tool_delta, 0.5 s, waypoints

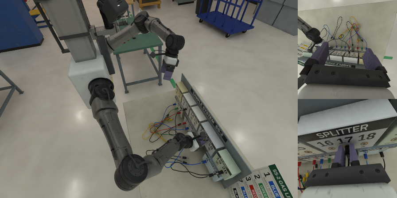R 259 808 373, 84 49 23, 26 0 -97, 15. L 62 510 640, -28 92 -29, -8 28 96, 94. Base. Camera 1033, -5 74 67, 100 6 0

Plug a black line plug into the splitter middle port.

R500500500500502501515 L499500499500500500500 B500500500
